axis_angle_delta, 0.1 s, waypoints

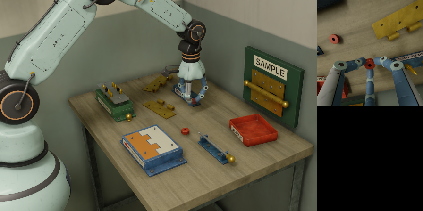R 542 13 67, -1 1 -100, 73 69 0, 21, tips 0 -19 146, 16 9 147, -16 9 146. Base. Camera -117 -1009 728, 40 78 -49, 87 -49 -6

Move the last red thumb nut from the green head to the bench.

position: 0.0 0.0 -4.5; rotation: 0.06 0.02 1.00 1.3; gripper: 0.7; thumb: 0.0 1.0 -0.5; index: -1.2 -0.7 -0.7; middle: 1.2 -0.7 -0.6
base: 0.0 0.0 0.0
